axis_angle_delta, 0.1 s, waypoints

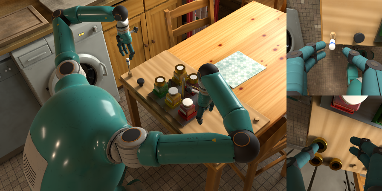R 459 -203 859, 1 0 -100, 94 35 1, 64, tips 0 -42 145, 12 40 146, -12 40 146. L 422 304 909, -1 1 -100, 0 -100 -1, 34, tips 0 26 145, 12 -25 147, -12 -25 147. Base. Camera -91 -668 1747, 35 60 -73, 79 -60 -11

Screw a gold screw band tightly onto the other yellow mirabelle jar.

right position: -3.5 -5.3 -5.1; rotation: -0.01 0.01 1.00 32.9; gripper: 6.5; thumb: 0.0 0.0 0.0; index: 0.0 0.0 0.0; middle: 0.0 0.1 0.0
left position: 0.0 0.0 0.0; rotation: 0.24 -0.31 0.92 0.8; gripper: 3.4; thumb: 0.0 0.0 0.0; index: 0.0 0.0 0.0; middle: 0.0 0.0 0.0
base: 0.0 0.0 0.0
